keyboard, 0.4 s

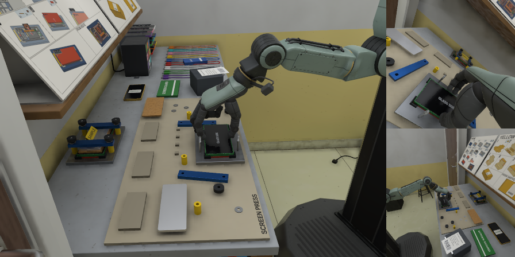R 52 452 753, -1 100 5, -100 -1 3, 61, tips 19 16 149, 30 96 150, 8 97 150, -13 48 80. Base. Camera 504, -2 50 87, 100 3 0

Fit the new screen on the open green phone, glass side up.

> d6 f1 k2 x1
